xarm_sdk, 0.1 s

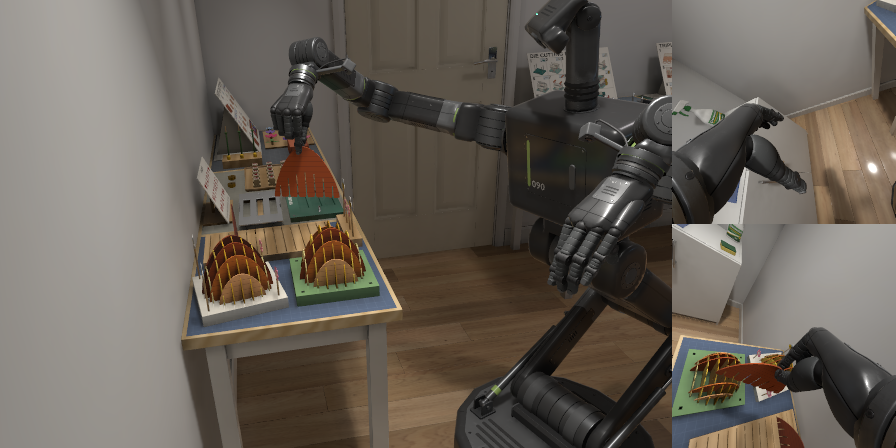R 544 -314 304, 10 9 -99, 74 66 14, 0, tips 15 40 124, 17 51 126, 6 45 63, -10 42 56, -22 42 51. L 384 300 230, 0 0 -100, -100 0 0, 96, tips 15 12 123, 21 -106 124, 4 -106 125, -13 -107 122, -28 -104 102. Base. Camera 1027 755 629, -43 -81 -40, -87 49 -5
right.set_servo_cartesian([543.7, -314.5, 304.1, 172.0, 0.1, 131.5])
right.set_gripper_position(0)
right.move_thumb(14.9, 39.8, 124.4)
right.move_index(16.5, 51.4, 125.6)
right.move_middle(6.2, 44.8, 62.9)
right.move_ring(-10.3, 42.0, 56.2)
right.move_little(-22.0, 41.9, 50.9)
left.set_servo_cartesian([383.9, 300.5, 230.3, 179.9, 0.1, -89.9])
left.set_gripper_position(850)
left.move_thumb(15.1, 12.0, 123.1)
left.move_index(21.1, -105.7, 124.2)
left.move_middle(4.0, -106.2, 125.3)
left.move_ring(-12.5, -106.9, 121.6)
left.move_little(-28.1, -104.4, 102.2)
base.move(0.0, 0.0, 0.0)

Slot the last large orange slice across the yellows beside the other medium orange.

right.set_servo_cartesian([532.7, -284.5, 312.0, 172.1, 0.0, 141.0])
right.move_thumb(17.0, 52.9, 119.9)
right.move_index(18.5, 38.7, 120.8)
right.move_middle(6.2, 44.6, 63.0)
right.move_ring(-10.6, 42.2, 56.0)
right.move_little(-21.5, 41.5, 51.5)
left.set_servo_cartesian([384.0, 300.8, 230.3, 179.9, 0.0, -89.9])
